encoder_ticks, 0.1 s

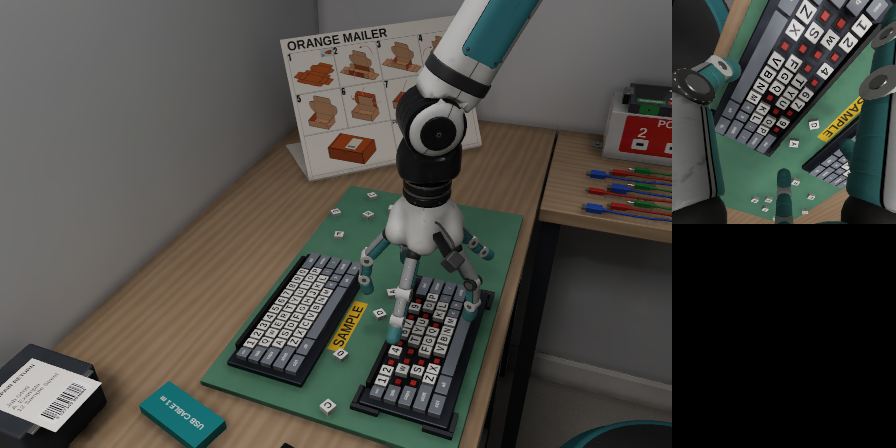R joints -35 52 99 0 29 49, 496 308 92, 0 -1 -100, 97 -23 0, 133, tips 0 -75 147, 111 -36 131, 44 61 147, -44 60 147, -110 -36 132. Torso joints 865. Camera 269 909 625, 43 -71 -55, -87 -49 -4
1647,2638,3176,2044,2379,2603,133,0,-75,147,111,-36,131,44,61,147,-44,60,147,-110,-36,132,865

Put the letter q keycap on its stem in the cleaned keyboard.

1640,2644,3178,2046,2373,2809,118,0,-70,147,112,-37,130,38,53,147,-38,51,147,-112,-37,130,865
